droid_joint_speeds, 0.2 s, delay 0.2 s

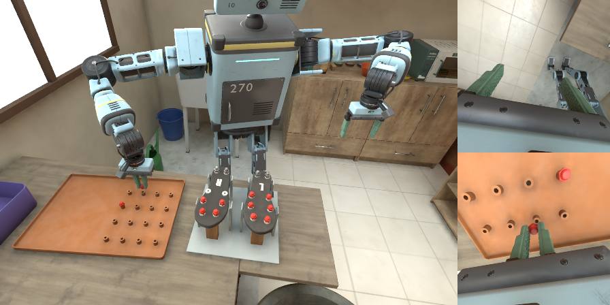R joints 52 89 -69 114 76 -64 42, 304 -488 64, -1 -1 -100, -24 -97 2, 16. L joints 130 68 -118 122 97 -83 40, 377 330 248, 0 1 -100, -20 -98 0, 100. Torso joints 495. Base. Camera 1040 -307 768, -77 17 -62, 20 98 1

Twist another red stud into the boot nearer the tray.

[0.21, -0.21, 0.24, 0.12, 0.09, -0.52, -0.47, 1.00, 0.00, 0.00, 0.00, 0.00, 0.00, 0.00, 0.00, 0.09, 0.000, 0.000, 0.000, 0.00]
